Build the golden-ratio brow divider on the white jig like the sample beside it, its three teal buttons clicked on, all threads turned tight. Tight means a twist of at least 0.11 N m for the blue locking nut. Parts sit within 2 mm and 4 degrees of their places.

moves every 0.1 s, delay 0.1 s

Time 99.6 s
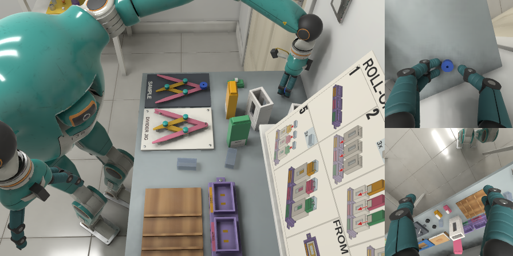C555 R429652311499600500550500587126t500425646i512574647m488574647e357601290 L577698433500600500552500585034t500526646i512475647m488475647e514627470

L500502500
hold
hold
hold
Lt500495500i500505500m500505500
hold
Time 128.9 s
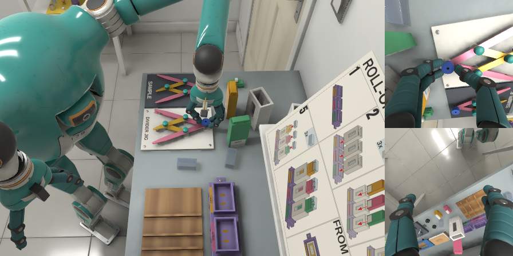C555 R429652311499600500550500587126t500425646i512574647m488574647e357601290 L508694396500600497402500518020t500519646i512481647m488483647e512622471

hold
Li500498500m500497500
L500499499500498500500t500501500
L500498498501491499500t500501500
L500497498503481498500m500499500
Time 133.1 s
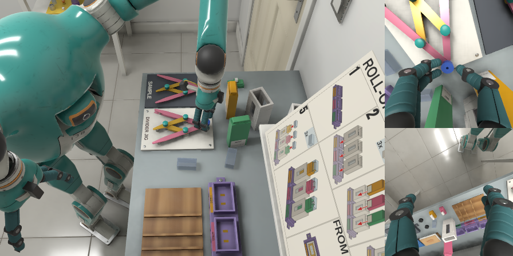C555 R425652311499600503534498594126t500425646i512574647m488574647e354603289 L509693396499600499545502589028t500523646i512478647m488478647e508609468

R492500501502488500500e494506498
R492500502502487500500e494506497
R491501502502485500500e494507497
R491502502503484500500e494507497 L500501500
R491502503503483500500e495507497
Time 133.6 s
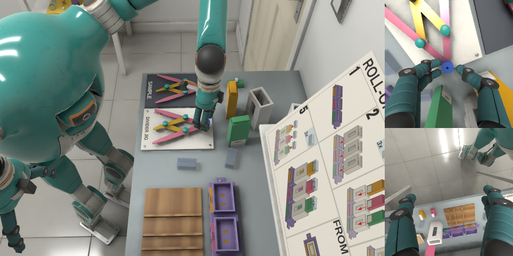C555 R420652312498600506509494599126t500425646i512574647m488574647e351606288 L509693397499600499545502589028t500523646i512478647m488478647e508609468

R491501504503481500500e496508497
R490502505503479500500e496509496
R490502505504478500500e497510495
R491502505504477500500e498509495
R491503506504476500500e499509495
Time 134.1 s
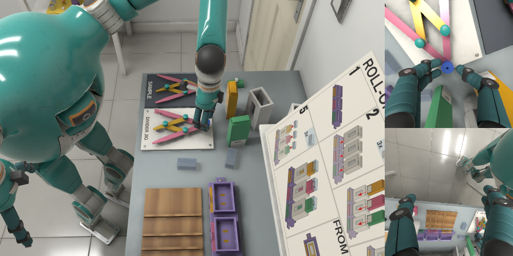C555 R415653315495599512471487595126t500425646i512574647m488574647e349611286 L509693397499600499545502589028t500523646i512478647m488478647e508609468

R491502508505475499500e500510495
R491502508505473499500
R491503508504471499500
R491502508504470499500
R491502509505469499500
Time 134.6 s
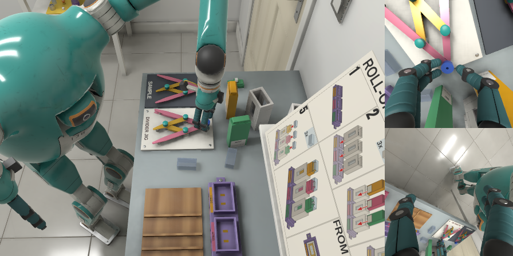C555 R410655319490598517428481566126t500425646i512574647m488574647e349616283 L509693397499600499545502589028t500523646i512478647m488478647e508610468

R491502509505467500500e511511491
R491502508505466500500e514511490
R491501509504465500500e513505493
R491501509504465501500e514502494
R492500508504466501500e516502494
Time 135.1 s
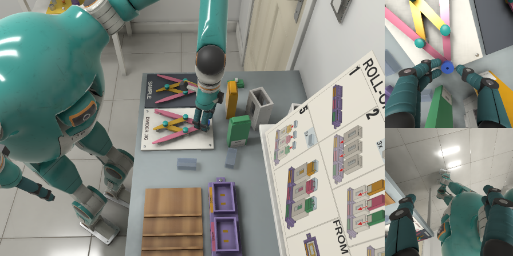C555 R405655324480597516403478508126t500425646i512574647m488574647e355620279 L509694396499600499545501589028t500523646i512478647m488478647e508610468

R495500507503468501500e519501494
R501500508501474502500e527498494
R513502510497489502500e539497494
R524504512493507501500e546497496
R529505513491519500500
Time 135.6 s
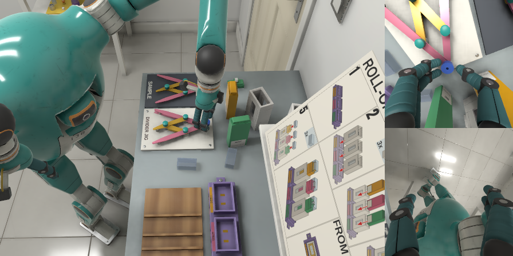C555 R407656329472596506408475469126t500425646i512574647m488574647e369620276 L509693397499600499545501589028t500523646i512478647m488478647e508610468

R529505513491525498500
R527505513492527497500
R526506515493528497500
R526506516493529497500e532500505
R525507516494528497500e532504506
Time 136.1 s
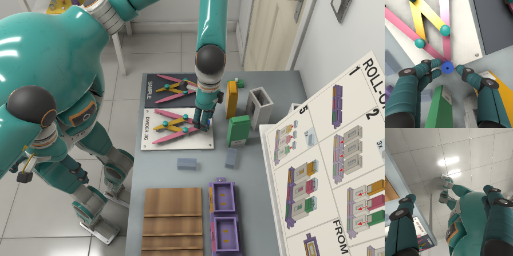C555 R422659336476597503405476519126t500425646i512574647m488574647e391619276 L509693396499600499545501589028t500523646i512478647m488478647e508610468

R524507517494528498500e530503506
R523507518495528498500e529501509
R522507519495528497500e527500510
R520508520495527497500e527501511
R519508520495527498500e526500512
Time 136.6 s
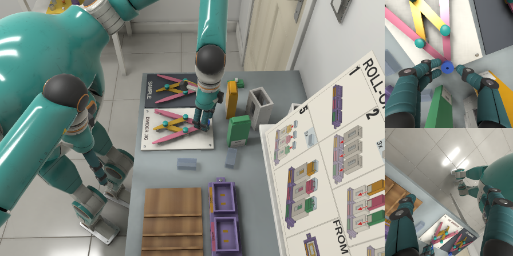C555 R435663346482598502428485567126t500425646i512574647m488574647e408620281 L509693396499600499545502589028t500523646i512478647m488478647e508609468

R519508520496527498500e525501513
R518508521496526497500e525503513
R516508522496525497500e524503513
R515508521497524498500e522501515
R514509521497524498500e520501514
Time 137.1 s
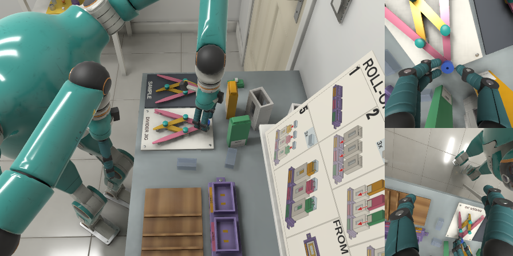C555 R445668357487599501468494595126t500425646i512574647m488574647e422621288 L509694397499600499545501589028t500523646i512478647m488478647e508609468

R513509521498524497500e519502515
R512509521498522498500e519502516
R511508521498521498500e518501516
R510508520498521498500e517501517
R508509519498520498500e515503514
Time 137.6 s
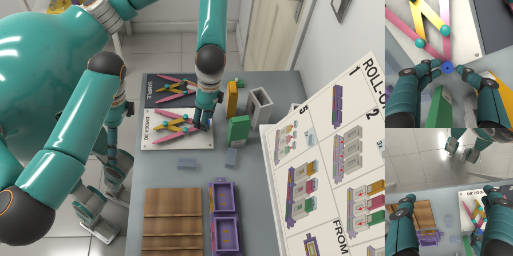C555 R452673369491600501510500599126t500425646i512574647m488574647e433621297 L509693396499600499545502589028t500523646i512478647m488478647e508609468

R507508519499519498500e514503514
R507507518499518498500e513502515
R506507517499517498500e511501513
R505509517499516498500e511502513
R505507516500514498500e510501513
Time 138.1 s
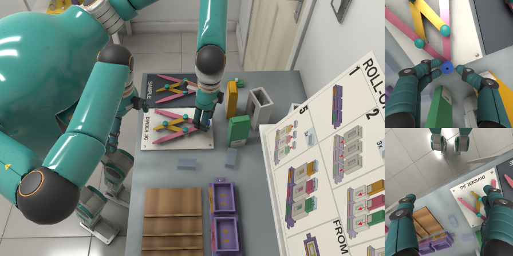C555 R456677379495600500544502590126t500425646i512574647m488574647e441622305 L509694397499600499545501589028t500523646i512478647m488478647e508609467

R504506515500513498500e509501512
R503506513500513498500e508502511
R503506512500512498500
R502505511500510499500
R502505510500509499500
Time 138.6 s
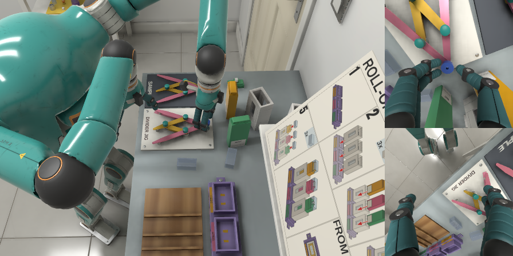C555 R459681386498600500565501576126t500425646i512574647m488574647e446623312 L509693397499600499545502589028t500523646i512478647m488478647e508610468

R502505509500508499500
R501504507500507499500
R500503506500505499500
R500502505500504500500e503504504
R501501504500503500500
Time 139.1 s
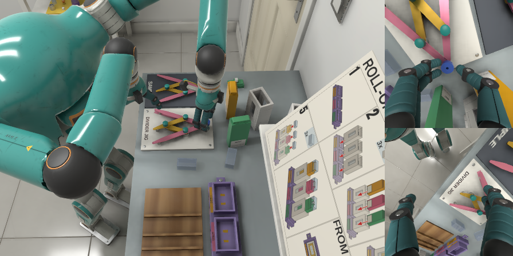C555 R459683391500600500574500567126t500425646i512574647m488574647e448623316 L509693397499600499545502589028t500523646i512478647m488478647e508610468

R501501502500502500500 L500500500
R500501501
hold
hold
R503506504
R506512509
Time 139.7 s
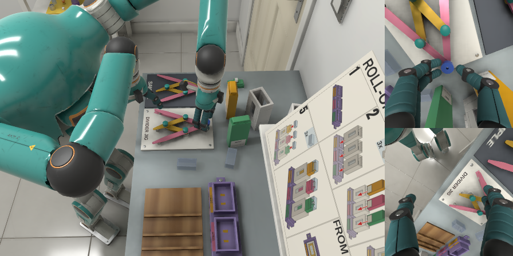C555 R459683391500600500576500565126t500425646i512574647m488574647e449624318 L509693397499600499545502589028t500523646i512478647m488478647e508609468

R507516511
R508519511
R506519509
R503517505
R501512502
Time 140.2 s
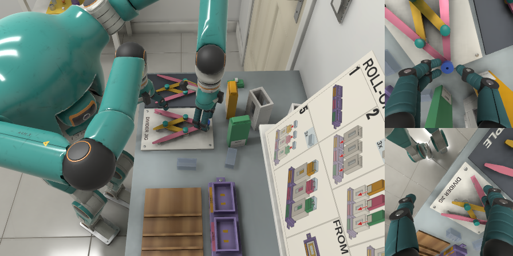C555 R463692397499600500576501565126t500425646i512574647m488574647e453629323 L509693397499600499545502589028t500523646i512478647m488478647e508609468

R500508500
R500506500
R500505500
hold
hold
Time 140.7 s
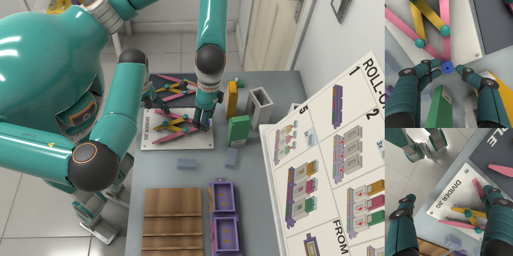C555 R463697397500600500576500565126t500425646i512574647m488574647e453632323 L509693397499600499545502589028t500523646i512478647m488478647e508609468

Lt500495500i500504500m500504500
Li500505500m500505500
R500502500 Lt500495500i500505500m500505500
Lt500495500i500505500m500505500
Lt500495500i500501500m500505500
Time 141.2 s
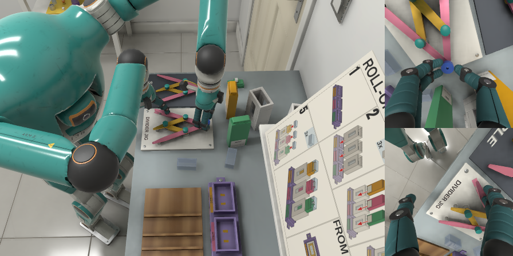C555 R463697397500600500576500565126t500425646i512574647m488574646e453632323 L509693396499600499545502589020t500518646i512481647m488482647e508609468

Lt500498499i500502499m500502499
Lt500495497i500504498m500504498
Lm500503498
Lt500495498i500505499m500504499
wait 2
Rm500499501 L501500500500508500500
L501500500500519500500
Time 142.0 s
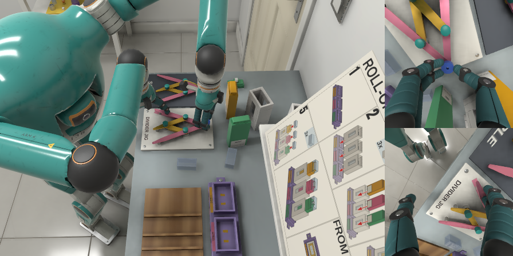C555 R463697397501600500576499565126t500425646i512574647m488574646e453632323 L509693396499600499546502589017t500517645i512483647m488483647e508609468

L501500500500534500500
L502500500500546500500e501502499
L502500500500551500500
L501500499500553500500t500495498i500505498m500505498
L501500499500553500500t500494498i500506498
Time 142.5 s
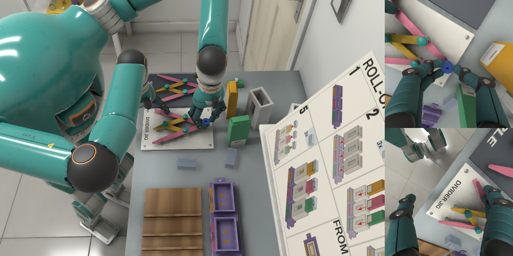C555 R463697397501600501576499565126t500425646i512574647m488575647e453632323 L510693396498600500595502532017t500517645i512482647m488483647e509611467

Rm500498500 L501500499500552500500m500506498
L501500499500552500500e502504499
L501500499500553500500
L501500499499552500500
L501500499499552500500e501503499
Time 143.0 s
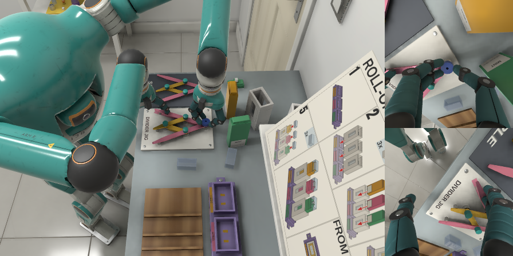C555 R463697397501600500576499565126t500425646i512574647m488574646e453632323 L509693395499600502578502438016t500516645i512482647m488483647e511615467

L500500499500553500500
L500500499500553500500
Rm500498501 L500500499499552500500e501503501
L500500500499552500500
L500500500499552500500
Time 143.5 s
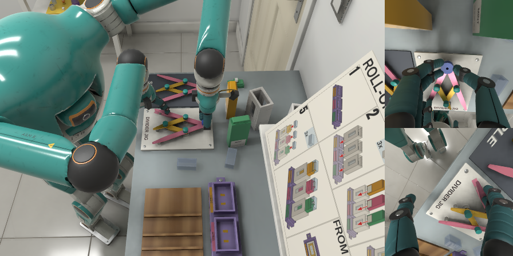C555 R463697397501600500576499565126t500425646i512574647m488574646e453632323 L509693395500600502491502400016t500516645i512483647m488483647e512617467

L500500500500553500500e501504501
L501500500500553500500
L500500500499552500500
Rm500497502 L500500500499552500500e500502504
L500500501499553500500
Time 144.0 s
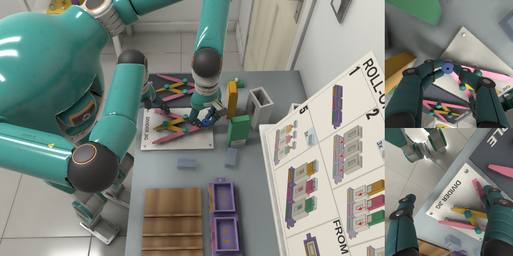C555 R463697397501600500576499565126t500425646i512574647m488574646e453632323 L508694396502600501412502453016t500517645i512483646m488484647e512620468

L501500501500553500500
L501500501500553500500e500502503
L501500500500553501500
L501500501500552501500
L501500501499552500500
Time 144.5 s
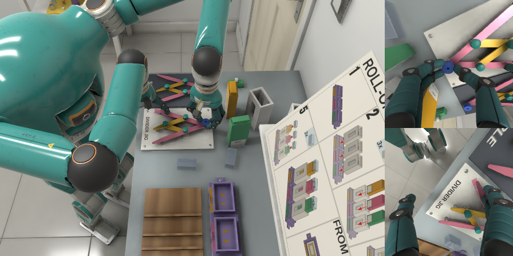C555 R463697397501600501576499565126t500425646i512574647m488574647e453632323 L508694396501600500413501549016t500517645i512484646m488484646e512621470

L501500501499550500500e500503503
L501500501500539500500
Rm500498500 L501500500500526500500
L500500500500513500500
L500500500500504500500
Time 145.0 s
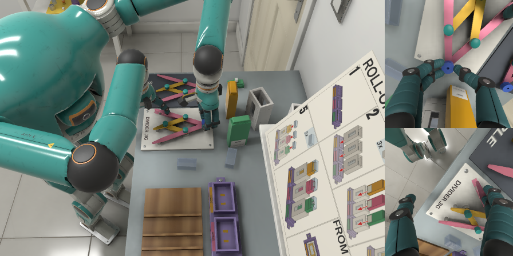C555 R463697397501600501576499565126t500425646i512574647m488574647e453632323 L509694396501600499466502594016t500517645i512484646m488484646e513624471

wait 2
Rm500497501 Lt500496499i500502499m500502499
Lt500499500i500501500m500501500
Lt500502500i500498500m500498500
Lt500503500i500497500m500497500
Rm500497502 Lt500504500i500496500m500496500
Li500496500m500496500
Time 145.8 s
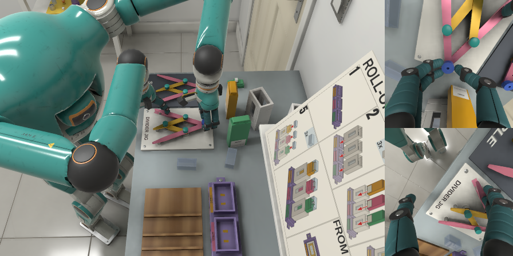C555 R463697397500600501576499565126t500425646i512574647m488574646e453632323 L509694396501600499468502595021t500520646i512481647m488482647e513624471

Lt500503500i500498500
Li500499500
hold
hold
L500500500500495500500
L500498500500487500500
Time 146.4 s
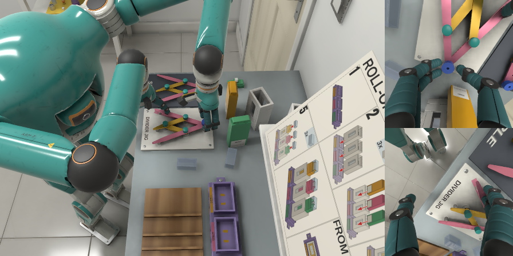C555 R463697397501600501576499565126t500425646i512574647m488574647e453632323 L509694396501600499467502594028t500523646i512479647m488478647e513624471

L500498500500474500500e499496499
Rm500497501 L500499500500460500500
L499500499500451500500e499495496
L499500498500448500500
L500500498500448500500
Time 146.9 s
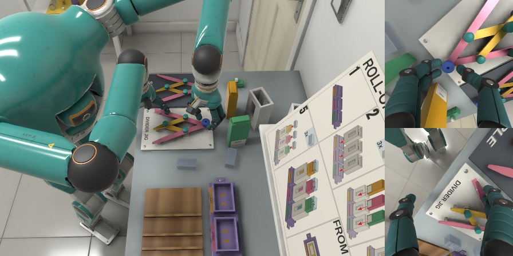C555 R463697397501600501576499565126t500425646i512574647m488574647e453632323 L508693396502600499415502553028t500523646i512479647m488478647e512622470

L501500499500448500500e499494496
L501500499501447500500
L500500499500447500500
L500501499500448500500
L501500499500448500500e499495496
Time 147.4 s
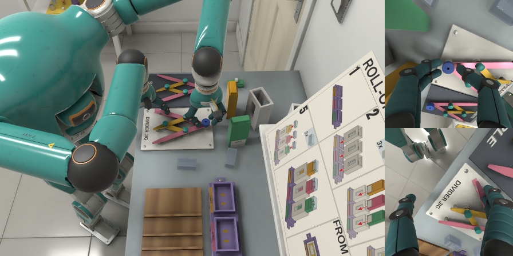C555 R463697397501600501576499565126t500425646i512574647m488574647e453632323 L509693396502600501409502458028t500523646i512479647m488478647e512620468

L501500499501447500500
L501500499500447500500
L502500500500448500500e498494498
Rm500497501 L502499500500448500500
L501500500501448500500
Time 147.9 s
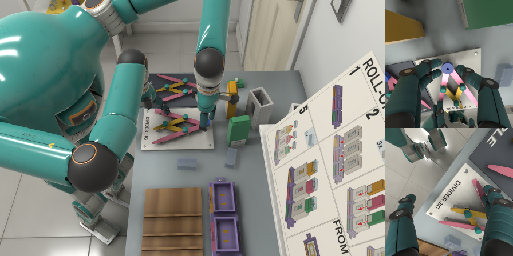C555 R463697397501600501576499565126t500425646i512574647m488574647e453632323 L509693395500600502486502401028t500523646i512479647m488478647e512617467

L502501501501448500500
L502500501500447499500e498495500
L501500501500447499500
L500500501500448500500e497493500
L500500501500448500500
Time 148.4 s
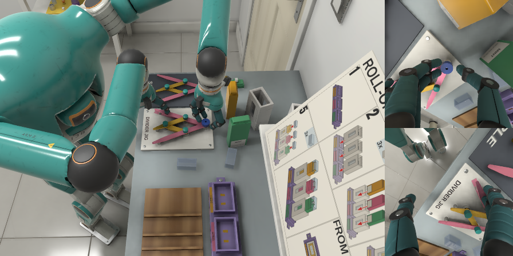C555 R463697397501600501576499565126t500425646i512574647m488574646e453632323 L510693396499600501576502434028t500523646i512479647m488478647e511615467

L501499501500447500500
L501500502500448500500
L500500502501448500500e497492500
L499500501501448500500
L499500500500447500500
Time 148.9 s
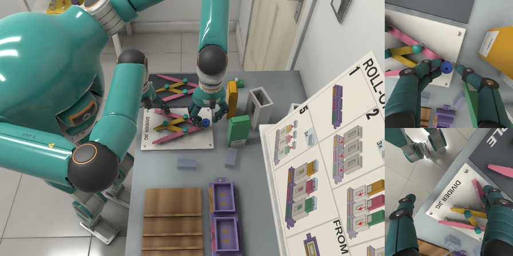C555 R463697397501600500576499565126t500425646i512574647m488574646e453632323 L510693396499600500596501528028t500523646i512479647m488478647e509612468

L499501501500447500500
L500501501500455500500e497494500
L500501501500468500500
L499501500500481500500
L500500500500492500500
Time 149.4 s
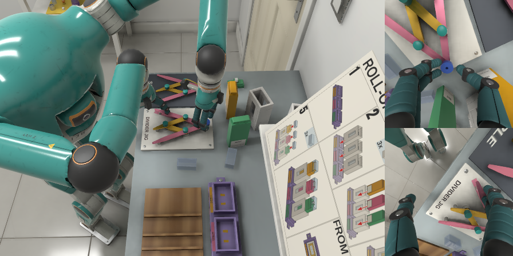C555 R463697397501600501576499565126t500425646i512574647m488574646e453632323 L509693397499600499548501588028t500523646i512479647m488478647e508609468

hold
hold
Lt500495500i500504500m500505500
Lt500494500i500505500
Rm500497502 Li500505500m500505500
Lt500494500i500500499m500505500
